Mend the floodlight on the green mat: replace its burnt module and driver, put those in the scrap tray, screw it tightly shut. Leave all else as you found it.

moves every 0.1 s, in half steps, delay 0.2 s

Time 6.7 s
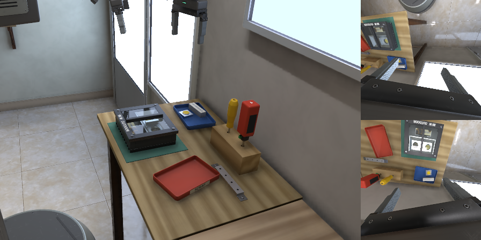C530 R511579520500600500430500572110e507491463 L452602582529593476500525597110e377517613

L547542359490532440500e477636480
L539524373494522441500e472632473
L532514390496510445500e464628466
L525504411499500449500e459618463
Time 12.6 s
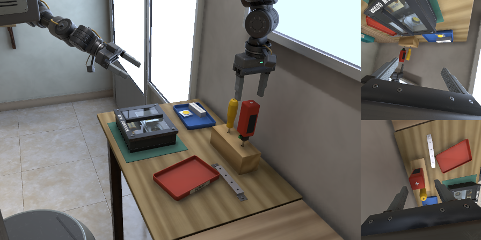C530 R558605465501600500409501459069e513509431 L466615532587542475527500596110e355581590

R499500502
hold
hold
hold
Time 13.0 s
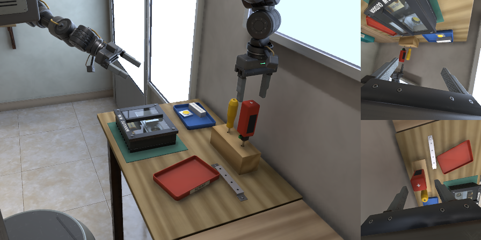C530 R559605465502600500409502459069e513509431 L466615531587542475527500596110e355581590

hold
R499518502
R501540503
R502562505
R503568506
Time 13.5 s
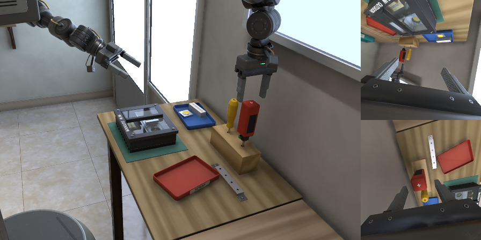C530 R559607465502600500409502459069e513511432 L466615531587542475527500596110e355581590

R502570505502500501500
R500562504
R500548500
R499532502
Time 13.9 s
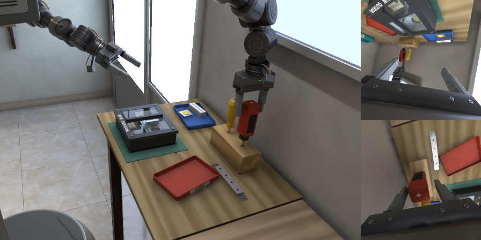C530 R559621467501600501409501459069e513521438 L466615532587542475527500596110e355581590

R500516500
hold
R500500500
R499500502500500500460
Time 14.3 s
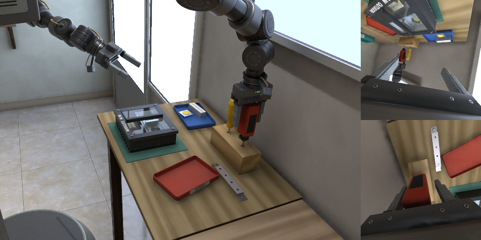C530 R559627467501600501409502459069e512524439 L466615532587542475527500596110e355581590

R500500500500500500460
R500500500500500500460
R500500500500500500460
R498500499500500500460
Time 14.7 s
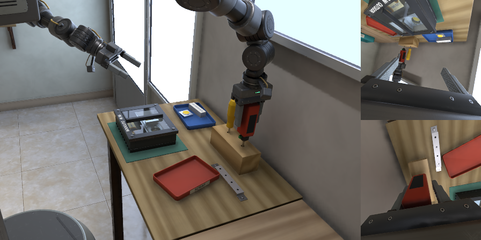C530 R559627467501600501409502459042e512524439 L466615532587542475527500596110e355581590

R498500499500500500490
R500500500500500500490
R500500500500500500490
hold
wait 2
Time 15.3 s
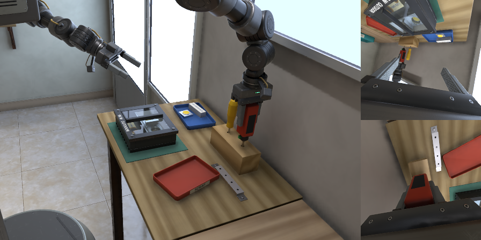C530 R559627467501600501409502459042e512524439 L466615532587542475527500596110e355581590

hold
R500482500
R498464499
R498440499
R498426499
R497424501
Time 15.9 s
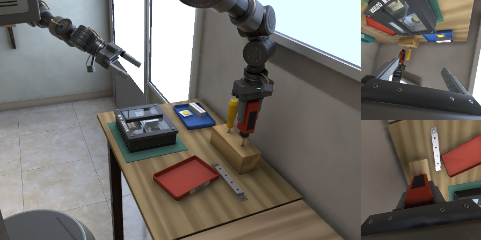C530 R559621467501600501409502459042e513520436 L466615532587542475527500596110e355581590

R497434501
R497450501
R500464500
R500480500
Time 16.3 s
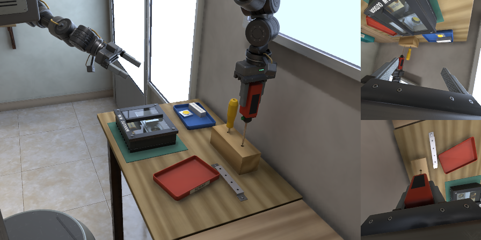C530 R559607467502600501409502459042e513512432 L466615532587542475527500596110e355581590

hold
hold
hold
hold
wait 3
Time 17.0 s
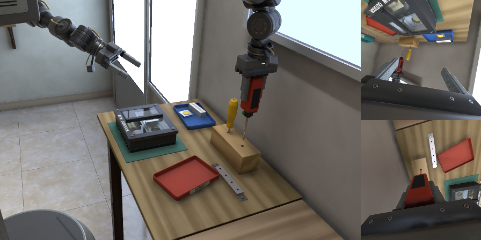C530 R559605467501600501409502459042e513511432 L466615532587542475527500596110e355581590

R499498502
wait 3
R475498495500498500500
R447496493500496500500
R418494502500490500500
R401494520499484502500
R396494542499478502500e497486489
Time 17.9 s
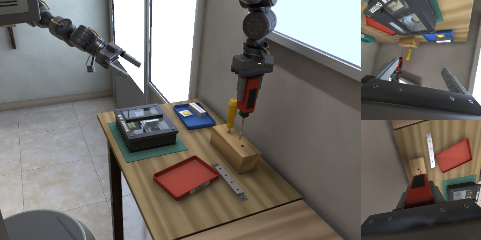C530 R552605466502600501410502457042e512509424 L466615532587542475527500596110e355581590

R399496560499472502500
R407494571499470502500
R411494576499470502500
R416494579501470503500
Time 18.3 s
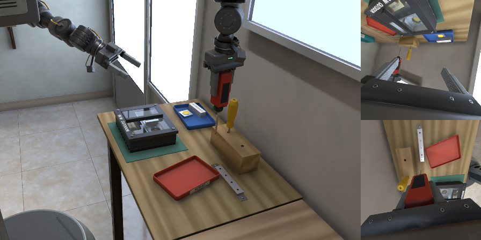C530 R532604475501600500418501443042e512508425 L466615531587542475527500596110e356581591

R418496580501470503500e505492569
R421494584500470500500 L498500499
R422494585500468500500
R421494587499468502500
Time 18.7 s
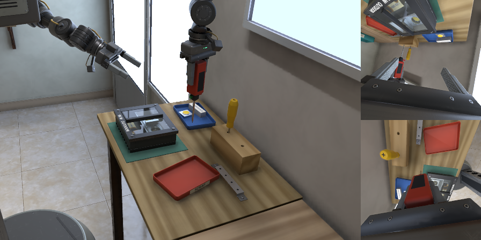C530 R515604491500600501432501427042e513506439 L466615531587542475527500596110e356581590

R424494586499468502500
R424494586500468500500e482494598
R422494585500470500500e475494601
R419494583500472500500e473492597
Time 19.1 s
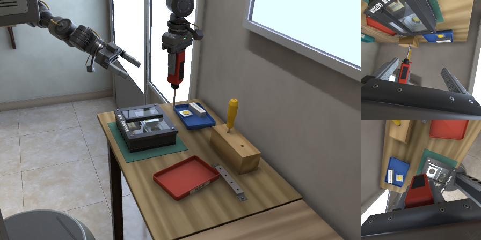C530 R500603509500600500450500413042e511506458 L466615532587542475527500596110e356581591

R417494577500474500500e469494592
R409496568502480501500e462500589
R402496555502486501500
R408496540
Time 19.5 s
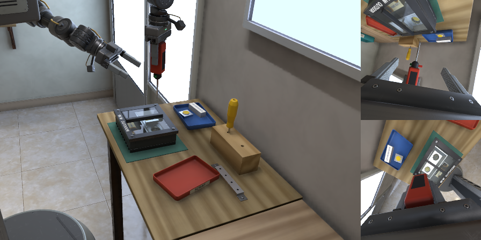C530 R483602526500600500468500405042e504506478 L466615532587542475527500596110e355581590

R421498531
R444500526499500502500
R469498526
R491498525
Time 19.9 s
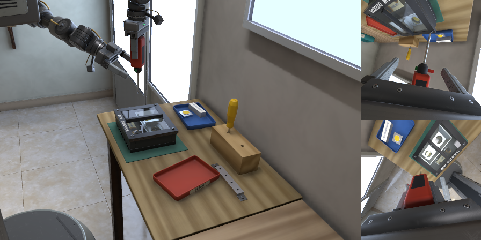C530 R465602534500600500472500404042e497507490 L466615532587542475527500596110e356581591

R502498522
R506498517
R506498517
hold
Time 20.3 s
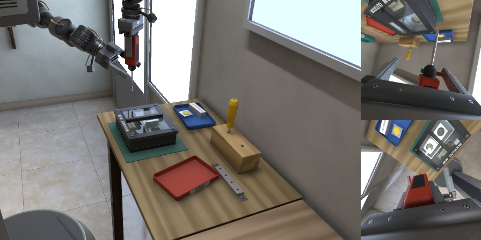C530 R463602539499600499472499404042e495507494 L466615532587542475527500596110e356581591

R502498505
hold
hold
hold
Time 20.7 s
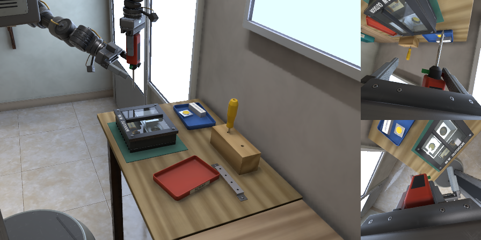C530 R464602541499600500472500404042e495507494 L466615531587542475527500596110e356581591

hold
R499498497
hold
hold
R500498500
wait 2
R506498481 L501508498502508501460
R520498461 L501520494502516501460
